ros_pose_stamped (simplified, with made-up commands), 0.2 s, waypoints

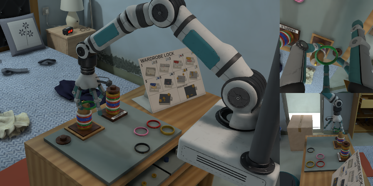R 697 29 191, 0 0 -100, 62 79 0, 66, tips 0 -40 146, 100 -32 140, 24 33 146, -24 34 146, -95 -31 143. Base. Camera -166 942 908, 49 -74 -47, -82 -57 5
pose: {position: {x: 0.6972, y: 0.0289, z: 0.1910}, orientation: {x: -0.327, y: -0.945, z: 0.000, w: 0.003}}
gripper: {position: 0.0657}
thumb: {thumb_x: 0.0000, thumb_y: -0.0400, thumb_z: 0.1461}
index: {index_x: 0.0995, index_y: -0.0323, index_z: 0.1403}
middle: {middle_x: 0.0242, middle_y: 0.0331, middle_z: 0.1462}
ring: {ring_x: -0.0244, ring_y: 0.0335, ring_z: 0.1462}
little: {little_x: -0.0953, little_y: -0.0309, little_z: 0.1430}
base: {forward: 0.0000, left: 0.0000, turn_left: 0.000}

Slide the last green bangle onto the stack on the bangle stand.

pose: {position: {x: 0.7333, y: 0.0102, z: 0.2018}, orientation: {x: -0.327, y: -0.945, z: -0.001, w: 0.000}}
gripper: {position: 0.0510}
thumb: {thumb_x: 0.0000, thumb_y: -0.0317, thumb_z: 0.1436}
index: {index_x: 0.0994, index_y: -0.0322, index_z: 0.1408}
middle: {middle_x: 0.0198, middle_y: 0.0278, middle_z: 0.1448}
ring: {ring_x: -0.0193, ring_y: 0.0267, ring_z: 0.1440}
little: {little_x: -0.0995, little_y: -0.0323, little_z: 0.1393}
base: {forward: -0.0002, left: -0.0001, turn_left: 0.000}
